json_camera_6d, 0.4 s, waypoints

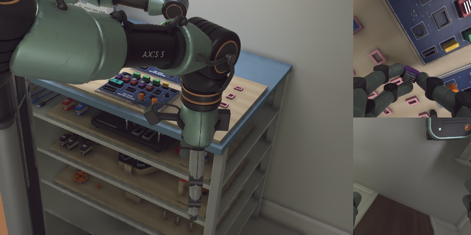R 26 99 786, -7 83 55, 0 -56 83, 126, tips 0 -75 146, 12 74 147, -12 74 147. L 20 -120 1495, 9 82 56, -46 -46 76, 8, tips 0 13 145, 12 -18 147, -12 -6 144. Base. Camera 1584, 6 -83 -55
{"right": {"position": [0.026, 0.099, 0.786], "rotation": [-0.998, -0.053, -0.039, -0.003, -0.556, 0.831], "gripper": 0.126, "thumb": [0.000, -0.075, 0.146], "index": [0.012, 0.074, 0.147], "middle": [-0.012, 0.074, 0.147]}, "left": {"position": [0.020, -0.120, 1.495], "rotation": [-0.883, 0.329, -0.334, -0.459, -0.464, 0.758], "gripper": 0.008, "thumb": [0.000, 0.013, 0.145], "index": [0.012, -0.018, 0.147], "middle": [-0.012, -0.006, 0.144]}, "base": [0.000, 0.000, 0.000]}

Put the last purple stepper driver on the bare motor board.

{"right": {"position": [0.026, 0.099, 0.787], "rotation": [-0.998, -0.053, -0.039, -0.003, -0.555, 0.832], "gripper": 0.126, "thumb": [0.000, -0.075, 0.146], "index": [0.012, 0.074, 0.147], "middle": [-0.012, 0.074, 0.147]}, "left": {"position": [-0.049, -0.118, 1.497], "rotation": [-0.993, 0.014, 0.116, 0.095, -0.491, 0.866], "gripper": 0.000, "thumb": [0.000, 0.005, 0.142], "index": [0.012, -0.002, 0.141], "middle": [-0.012, -0.004, 0.143]}, "base": [0.000, 0.000, 0.000]}
